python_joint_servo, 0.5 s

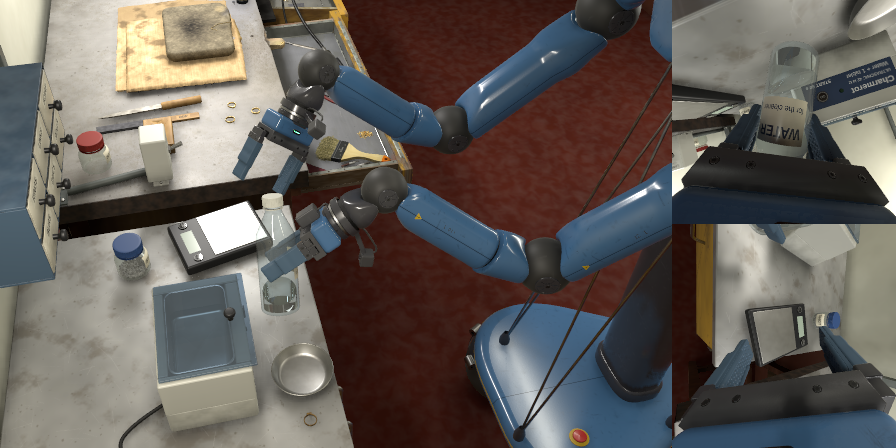R joints 1 44 86 24 -91 76, 756 -136 983, 58 40 -71, 69 22 69, 94. L joints -19 35 89 -22 -68 -10, 767 57 961, 86 7 -50, 19 87 45, 63. Torso joints 537. Camera 842 880 1854, -16 -70 -70, -98 22 0
right.servo_j([0.017, 0.768, 1.499, 0.421, -1.582, 1.323])
right.gripper.move(0.094)
left.servo_j([-0.339, 0.618, 1.547, -0.391, -1.189, -0.176])
left.gripper.move(0.063)
torso.move(0.537)

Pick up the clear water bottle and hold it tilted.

right.servo_j([0.031, 0.930, 1.247, 0.683, -1.697, 2.084])
left.servo_j([-0.398, 0.623, 1.458, -0.680, -1.138, -0.242])
left.gripper.move(0.058)
